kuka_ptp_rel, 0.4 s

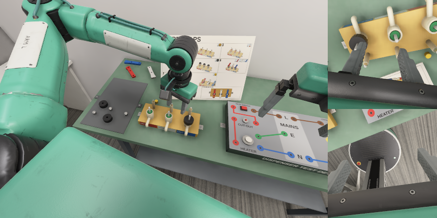R joints 114 45 -84 127 -63 97 -95, 395 -156 288, 0 0 -100, 0 -100 0, 110. L joints 105 40 -100 127 99 -83 -108, 433 128 145, 0 0 -100, 23 97 0, 53. Torso joints 614. Base. Head 25 52. Camera 123 31 543, 55 26 -79, 43 -90 0

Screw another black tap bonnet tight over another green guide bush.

R: PTP_REL {A1 -0.15, A2 0.04, A3 -0.10, A4 0.06, A5 -0.19, A6 -0.10, A7 -0.04}
L: PTP_REL {A1 2.60, A2 14.33, A3 -3.29, A4 6.89, A5 -1.03, A6 -0.92, A7 26.64}
SET_torso({t1 1.3})
